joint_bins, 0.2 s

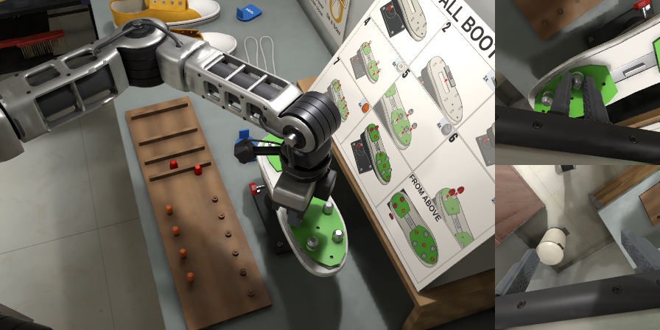R joints 127 34 -89 111 -53 99 -100, 321 -98 355, 0 0 -100, 0 100 0, 110. L joints 90 46 -84 82 -91 96 -164, 515 273 179, 0 0 -100, 34 94 0, 16. Torso joints 358. Base. Camera 474 -176 873, -5 61 -79, 100 9 0

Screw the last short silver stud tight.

128 128 128 128 128 128 128 255 128 128 128 128 128 128 123 72 128 128 128 128
